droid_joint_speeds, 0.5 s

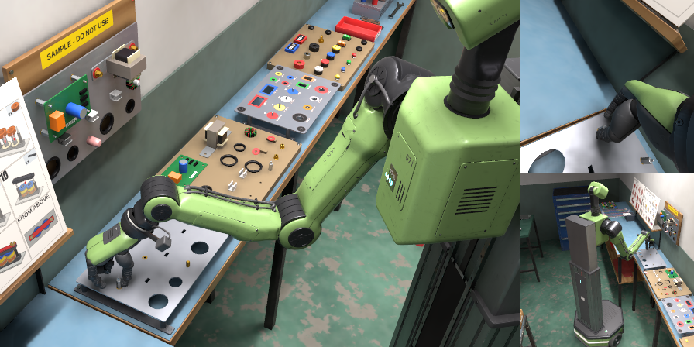R joints 23 -1 92 -78 -1, 601 -147 37, -1 0 -100, 100 2 -1, 17, tips 16 21 126, 16 62 125, 6 44 74, -10 40 66. Torso joints 721. Base. Camera 555 703 1011, -21 -75 -63, -98 21 8

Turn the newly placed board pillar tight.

[0.01, -0.02, -0.03, 0.01, -0.02, 1.00, 0.001, 0.022, -0.007, 0.000, 0.000, 0.000, 0.000, 0.000, 0.000, 0.000, 0.000, 0.000, 0.000, 0.000, 0.000, 0.000]
